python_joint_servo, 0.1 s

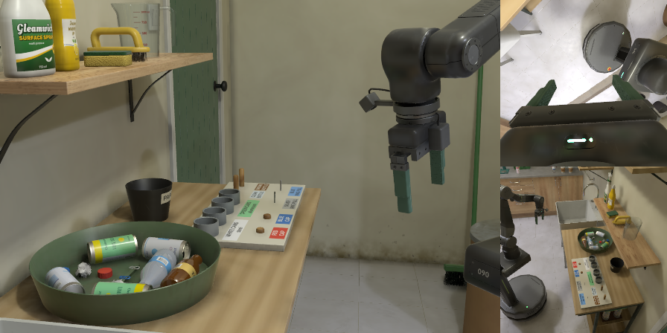R joints -9 21 91 1 78 81, 447 1 273, -18 0 -98, -94 -31 17, 110. Torso joints 458. Base. Camera 1139 630 538, -49 -84 -24, -86 51 -1
arm.servo_j([-0.157, 0.367, 1.594, 0.025, 1.356, 1.406])
arm.gripper.move(0.110)
torso.move(0.458)
base.move(0.000, 0.000, 0.000)

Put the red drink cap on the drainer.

arm.servo_j([-0.319, 0.325, 1.666, -0.269, 1.316, 1.621])
